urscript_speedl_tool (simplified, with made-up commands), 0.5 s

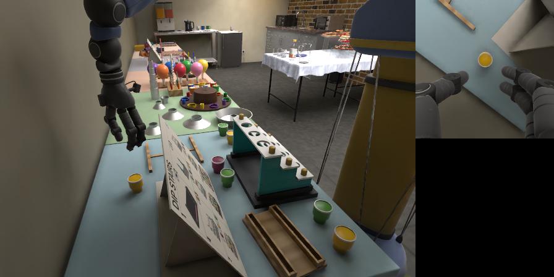R -260 338 639, 1 100 0, 79 0 -61, 55, tips 0 -40 177, 15 38 178, -15 38 178. Base. Camera 543, -1 47 88, 100 3 0

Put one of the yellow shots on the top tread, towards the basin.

speedl(in_tool([0.000, 0.001, 0.186, 0.00, 0.00, 0.00]), a=5)
rq_move(162)
set_thumb([0.000, 0.000, 0.000])
set_index([0.000, 0.000, 0.000])
set_middle([0.000, 0.000, 0.000])
set_base([0.000, 0.000, 0.000])
